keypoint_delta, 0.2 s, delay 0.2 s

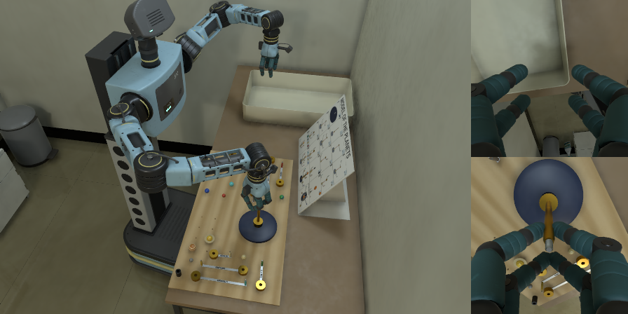R 65 1018 785, 1 100 0, 69 -1 -72, 3, tips 18 -10 130, 19 9 131, -19 5 130, -19 -5 130. L 140 903 1415, 0 100 0, -34 0 -94, 43, tips 19 30 131, 19 -29 131, -19 -29 131, -19 29 131. Base. Camera 1175, 0 71 70, 100 0 0

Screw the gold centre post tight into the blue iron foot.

R496500518519499502478499499t500522488i500465476m500469477r500531477 L500500500498500496501500505t500500500i500500501m500500501r500500501 B500500500
